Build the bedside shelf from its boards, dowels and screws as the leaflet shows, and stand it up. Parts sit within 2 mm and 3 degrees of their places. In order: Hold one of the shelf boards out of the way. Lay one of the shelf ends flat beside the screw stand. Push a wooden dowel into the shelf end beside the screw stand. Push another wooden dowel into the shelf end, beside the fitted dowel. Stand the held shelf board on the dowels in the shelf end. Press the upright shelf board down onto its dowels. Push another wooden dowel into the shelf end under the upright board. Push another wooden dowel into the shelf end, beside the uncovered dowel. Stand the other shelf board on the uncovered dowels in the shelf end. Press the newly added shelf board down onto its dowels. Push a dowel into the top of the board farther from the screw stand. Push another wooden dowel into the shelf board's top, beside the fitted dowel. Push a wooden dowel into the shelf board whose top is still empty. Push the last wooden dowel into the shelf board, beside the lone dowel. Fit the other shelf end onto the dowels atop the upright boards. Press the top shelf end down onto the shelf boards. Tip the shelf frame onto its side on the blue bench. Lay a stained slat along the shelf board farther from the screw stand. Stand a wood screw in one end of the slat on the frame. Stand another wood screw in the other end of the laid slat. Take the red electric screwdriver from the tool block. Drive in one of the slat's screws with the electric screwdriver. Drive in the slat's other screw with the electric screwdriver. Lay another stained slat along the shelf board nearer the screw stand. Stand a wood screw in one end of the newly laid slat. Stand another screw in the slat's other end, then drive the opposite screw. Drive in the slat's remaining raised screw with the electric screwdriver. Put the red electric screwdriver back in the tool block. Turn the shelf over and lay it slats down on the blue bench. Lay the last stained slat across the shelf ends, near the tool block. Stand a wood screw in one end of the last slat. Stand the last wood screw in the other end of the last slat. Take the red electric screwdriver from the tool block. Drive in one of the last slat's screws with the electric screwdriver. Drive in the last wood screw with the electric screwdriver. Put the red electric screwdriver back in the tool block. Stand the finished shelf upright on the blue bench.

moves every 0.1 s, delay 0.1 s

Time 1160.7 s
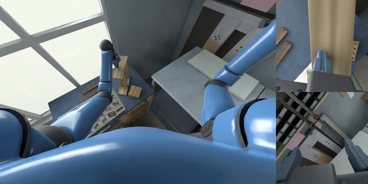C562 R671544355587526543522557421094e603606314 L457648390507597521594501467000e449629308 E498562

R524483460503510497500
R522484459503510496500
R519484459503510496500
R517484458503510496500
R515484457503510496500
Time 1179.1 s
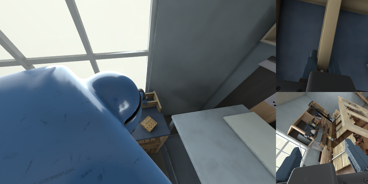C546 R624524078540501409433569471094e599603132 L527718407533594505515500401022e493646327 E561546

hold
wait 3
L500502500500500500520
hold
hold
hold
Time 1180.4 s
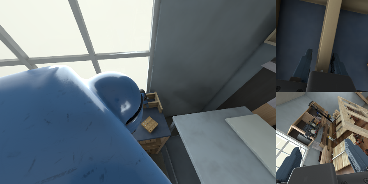C546 R623524077540501408433569472094e598603132 L527716407533594505514500401042e494647326 E562546

L490471499
L489472499
L487474501499499500500
L478480505498498501520
L465488511497496502500
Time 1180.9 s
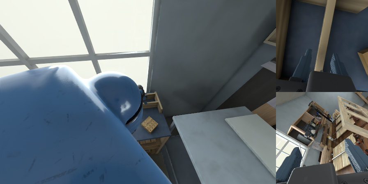C546 R623524077540501408433569472094e598603132 L522702407533594505515500401042e492648324 E562546

L456494515497495503500
L452497515496495504500
L450498514496495505500
L450498512497495506500
L450499511497496506500
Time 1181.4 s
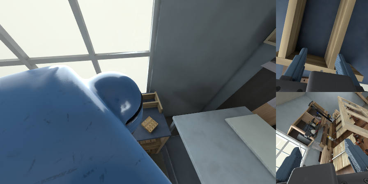C546 R623524077540501408433569472094e599603132 L498698414527596502524495403062e485643333 E562546

L450500510497498507500
L449503509498501509500
L449508507500504511500
L449512501501505511500
L451514494501504509500
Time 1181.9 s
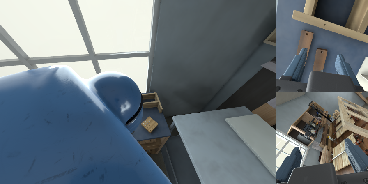C546 R623524077540501408433569472094e598603132 L470700419513599498525495403062e476637341 E562546

L454513488501503506500
L456512483501501504500
L458511481501499503500
L461509480501499503500
L467507481501498502500
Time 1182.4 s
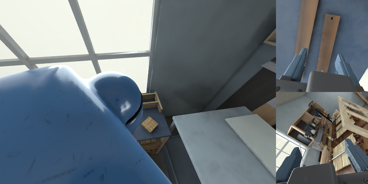C546 R623524077540501408433569472094e598603132 L444707412502600499522499402062e468638337 E562546

L473506483500498501500
L481504488
L492502495500499500500
L499500499
hold
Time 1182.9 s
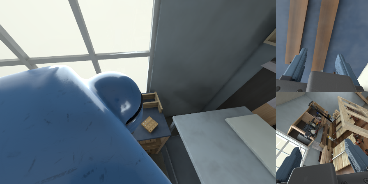C546 R623524077540501408433569472094e599603132 L431710404501600500525500403062e464641332 E562546

hold
L500508500
L500517500
L500520501500500501500
L500519501
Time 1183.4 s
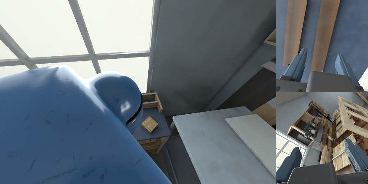C546 R623524077540501408433569472094e598603132 L431714404500600500525500403062e464640333 E562546

L500519500
L500518500
L500515500
L500512499
L500511500
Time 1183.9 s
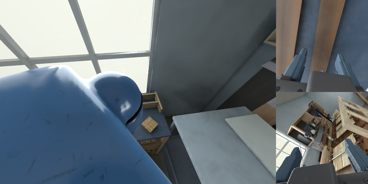C546 R623524077540501408433569472094e598603132 L432725404500600500525500403062e462637337 E562546

L500510500
L500506500
hold
hold
L500500500499499500460
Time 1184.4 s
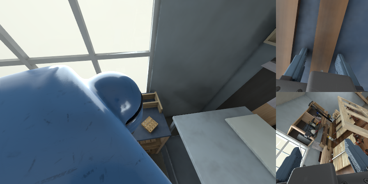C546 R623524077540501408433569472094e599603132 L432728404500600500525500403062e462635339 E562546

L500500500499499500460
L500499500500500500460
hold
L500500500500500500460
L500500500500500500460
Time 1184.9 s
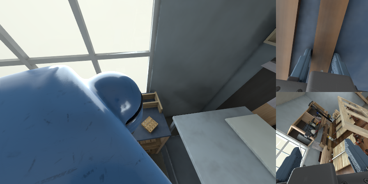C546 R623524077540501408433569472094e599603132 L432728404500600499525500403040e461635339 E562546

L500499500
L500493500
L500486500
L500483500
L500483499
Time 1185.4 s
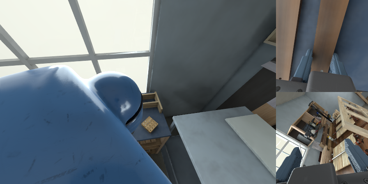C546 R623524077540501408433569472094e599603132 L432725404499600500525500403039e462637337 E562546

L500489500
hold
hold
hold
hold
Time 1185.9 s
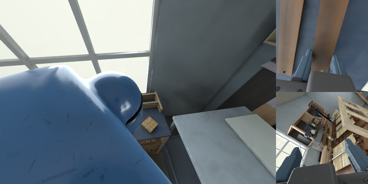C546 R623524077540501408433569472094e598603132 L432721404500600499525500403039e463638335 E562546

L502489512502499501500
L505478526504498501500
L509471534505497501500
L513469536505496500500
L518468538505495500500
